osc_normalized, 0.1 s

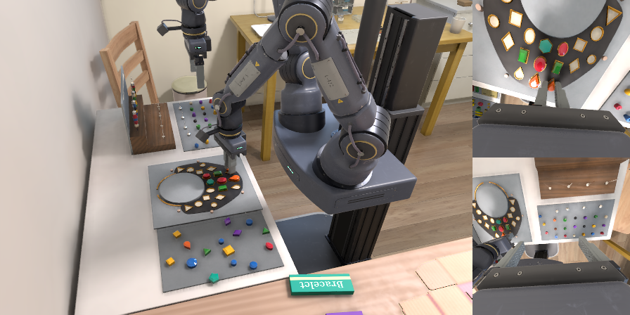R 408 -179 1034, 0 0 -100, 0 -100 0, 110. L 358 25 828, -1 0 -100, 24 -97 0, 14. Camera 555 830 1497, -21 -77 -61, -97 26 0

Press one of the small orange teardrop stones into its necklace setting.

[0.000, 0.000, 0.000, 0.000, 0.000, 0.000, -1.00, 0.000, -0.001, -0.012, 0.000, 0.000, 0.000, 0.99]
